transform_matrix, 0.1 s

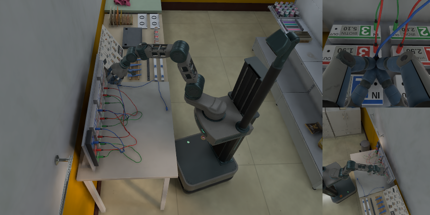R 657 -370 1033, 56 -15 -82, 74 54 41, 5, tips 0 -15 155, 14 0 155, 0 9 153, -10 0 153. Base. Camera 752 764 2189, -23 -57 -79, -94 33 4
matrix: -0.376 0.738 0.560 0.657 0.832 0.535 -0.147 -0.370 -0.408 0.411 -0.815 1.033; gripper: 0.005; thumb: 0.000 -0.015 0.155; index: 0.014 0.000 0.155; middle: 0.000 0.009 0.153; ring: -0.010 0.000 0.153
base: 0.000 0.000 0.000

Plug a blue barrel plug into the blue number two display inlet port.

matrix: -0.405 0.737 0.541 0.671 0.825 0.550 -0.132 -0.374 -0.395 0.393 -0.830 1.051; gripper: 0.000; thumb: 0.000 -0.005 0.150; index: -0.002 0.000 0.146; middle: 0.000 -0.002 0.147; ring: 0.001 0.000 0.147
